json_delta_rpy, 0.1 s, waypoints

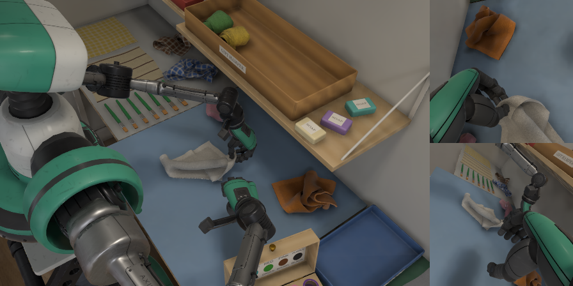R 340 -202 204, 10 24 -97, 38 89 26, 52, tips 15 13 124, 21 80 125, 4 81 125, -13 81 121, -28 83 109. L 502 -5 93, -24 25 -94, -66 67 34, 3, tips 16 -41 123, 21 -58 125, 5 -59 125, -12 -54 122, -28 -56 109. Base. Camera -26 -653 1092, 38 55 -75, 83 -56 1

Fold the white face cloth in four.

{"right": {"position": {"x": -0.1, "y": 0.4, "z": 1.0}, "thumb": {"thumb_x": -0.7, "thumb_y": -0.1, "thumb_z": 0.0}, "index": {"index_x": 0.1, "index_y": -0.1, "index_z": 0.0}, "middle": {"middle_x": 0.0, "middle_y": -0.2, "middle_z": 0.0}, "ring": {"ring_x": -0.1, "ring_y": 0.6, "ring_z": 0.0}, "little": {"little_x": 0.0, "little_y": 0.3, "little_z": 0.0}}, "left": {"position": {"x": 16.2, "y": -15.8, "z": -14.4}, "rotation": {"roll": -3.6, "pitch": -3.3, "yaw": 0.5}, "grip": 0.00, "thumb": {"thumb_x": 1.2, "thumb_y": -12.0, "thumb_z": -4.4}, "index": {"index_x": -0.6, "index_y": 8.7, "index_z": -3.0}, "middle": {"middle_x": -0.6, "middle_y": 3.6, "middle_z": -1.2}, "ring": {"ring_x": 0.0, "ring_y": 0.2, "ring_z": 0.0}, "little": {"little_x": 0.1, "little_y": -0.9, "little_z": 0.0}}}
